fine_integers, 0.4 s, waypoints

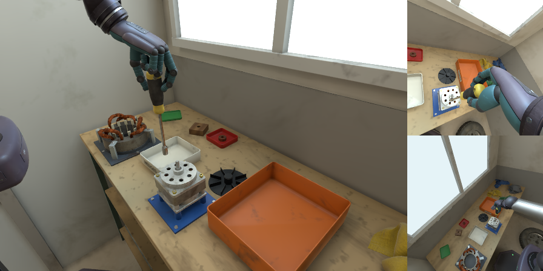R 444 -184 1198, -1 1 -100, 76 -64 -2, 26, tips 15 25 124, 23 65 125, 6 68 126, -10 43 56, -22 42 51. Base. Camera 221 -652 1360, 51 69 -51, 78 -62 -5
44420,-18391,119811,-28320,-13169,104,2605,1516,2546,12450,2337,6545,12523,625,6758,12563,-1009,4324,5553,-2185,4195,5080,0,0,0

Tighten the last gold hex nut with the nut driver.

45960,-20076,119867,-24179,-19968,2,1106,1677,4291,11998,2207,5655,12262,596,5772,12238,-1023,4355,5532,-2143,4194,5079,-1,5,-1
